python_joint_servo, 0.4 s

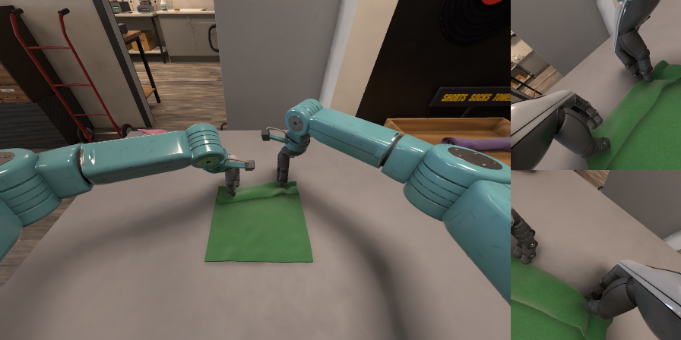R joints 91 14 -83 59 75 -79 50, 610 -79 840, -46 12 -88, 89 -3 -46, 0, tips 15 36 125, 21 50 125, 3 50 126. L joints 92 26 -90 94 55 -71 73, 579 63 849, -13 -9 -99, -99 4 13, 28, tips 15 -25 124, 21 -68 126, 4 -68 125. Torso joints 224. Base. Head 0 43. Camera 186 0 1283, 73 0 -68, 0 -100 0
right.servo_j([1.592, 0.249, -1.444, 1.032, 1.312, -1.379, 0.870])
right.gripper.move(0.000)
right.move_thumb(0.015, 0.036, 0.125)
right.move_index(0.021, 0.050, 0.125)
right.move_middle(0.003, 0.050, 0.126)
left.servo_j([1.606, 0.453, -1.567, 1.640, 0.953, -1.245, 1.282])
left.gripper.move(0.028)
left.move_thumb(0.015, -0.025, 0.124)
left.move_index(0.021, -0.068, 0.126)
left.move_middle(0.004, -0.068, 0.125)
torso.move(0.224)
base.move(0.000, 0.000, 0.000)
head.move(0.000, 0.749)

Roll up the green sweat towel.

right.move_thumb(0.020, 0.071, 0.108)
right.move_index(0.019, 0.027, 0.114)
right.move_middle(0.005, 0.038, 0.119)
left.servo_j([1.607, 0.449, -1.587, 1.629, 0.926, -1.217, 1.294])
left.move_middle(0.004, -0.068, 0.126)
